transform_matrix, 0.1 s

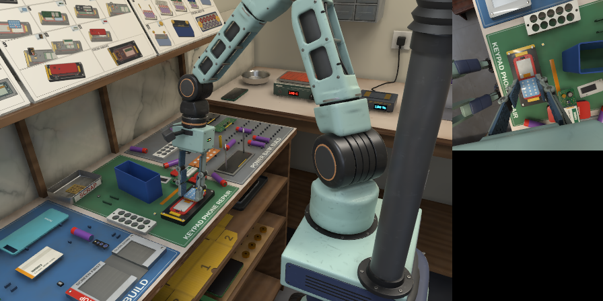R 431 -14 44, 1 22 -98, 100 0 1, 42. Base. Camera -89 671 623, 45 -76 -47, -87 -49 -4
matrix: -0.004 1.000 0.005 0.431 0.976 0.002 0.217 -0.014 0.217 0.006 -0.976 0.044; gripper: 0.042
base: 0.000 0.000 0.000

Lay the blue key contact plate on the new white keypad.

matrix: -0.004 1.000 0.005 0.431 0.976 0.003 0.217 -0.014 0.217 0.006 -0.976 0.042; gripper: 0.041
